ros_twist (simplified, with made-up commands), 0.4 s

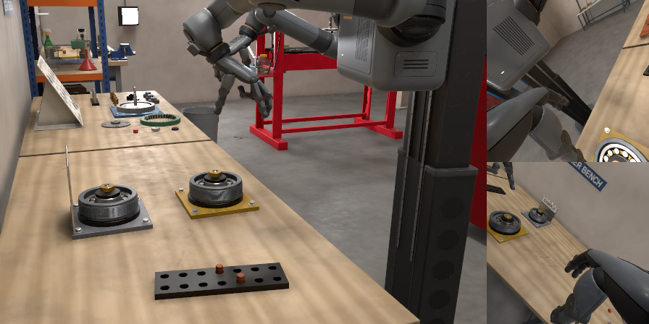R 355 -467 267, 0 0 -100, 95 33 0, 71, tips 17 3 124, 28 90 125, 6 90 125, -13 40 67. L 394 -36 243, 0 0 -100, 95 -31 0, 96, tips 17 13 122, 29 -106 124, 6 -107 125, -13 -40 67. Camera 574 1158 492, -15 -94 -30, -99 15 0

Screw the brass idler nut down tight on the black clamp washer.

right_twist: {linear: {x: 0.000, y: 0.000, z: 0.000}, angular: {x: 0.00, y: 0.00, z: 0.00}}
right_gripper: {position: 0.071}
right_thumb: {thumb_x: 0.000, thumb_y: 0.000, thumb_z: 0.000}
right_index: {index_x: 0.000, index_y: 0.000, index_z: 0.000}
right_middle: {middle_x: 0.000, middle_y: 0.000, middle_z: 0.000}
right_ring: {ring_x: 0.000, ring_y: 0.000, ring_z: 0.000}
left_twist: {linear: {x: -0.005, y: 0.002, z: -0.003}, angular: {x: 0.00, y: -0.02, z: 0.02}}
left_gripper: {position: 0.096}
left_thumb: {thumb_x: 0.000, thumb_y: 0.000, thumb_z: 0.000}
left_index: {index_x: 0.000, index_y: 0.000, index_z: 0.000}
left_middle: {middle_x: 0.000, middle_y: 0.000, middle_z: 0.000}
left_ring: {ring_x: 0.000, ring_y: 0.000, ring_z: 0.000}
